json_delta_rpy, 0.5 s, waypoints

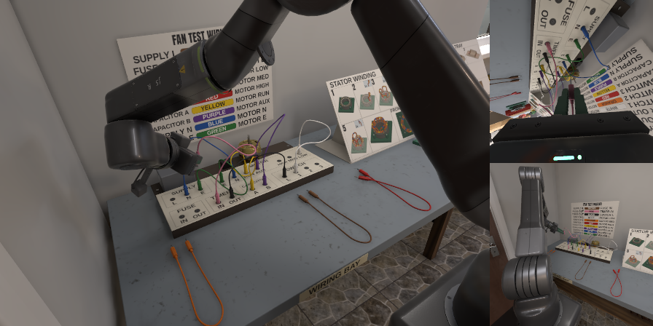R 623 282 1023, 58 -61 -55, 81 49 31, 11. Base. Camera 29 431 1335, 78 -38 -49, -48 -88 -9

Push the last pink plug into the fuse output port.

{"arm": {"position": {"x": 15.8, "y": 24.4, "z": -82.6}, "rotation": {"roll": -4.3, "pitch": 17.7, "yaw": -15.1}, "grip": 0.00}, "base": {"forward": -0.2, "left": 0.1, "turn_left": 0.0}}
